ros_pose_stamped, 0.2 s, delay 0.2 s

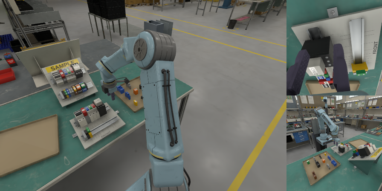R 559 -102 134, 0 0 -100, -100 0 0, 39. Base. Camera 5 132 653, 58 -48 -66, -63 -77 0
pose: {position: {x: 0.5586, y: -0.1019, z: 0.1339}, orientation: {x: -0.709, y: 0.706, z: -0.001, w: 0.001}}
gripper: {position: 0.0388}
base: {forward: 0.0000, left: 0.0000, turn_left: 0.000}

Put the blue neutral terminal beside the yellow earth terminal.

pose: {position: {x: 0.5929, y: -0.1954, z: 0.1203}, orientation: {x: -0.708, y: 0.706, z: -0.002, w: 0.001}}
base: {forward: 0.0000, left: 0.0002, turn_left: 0.000}
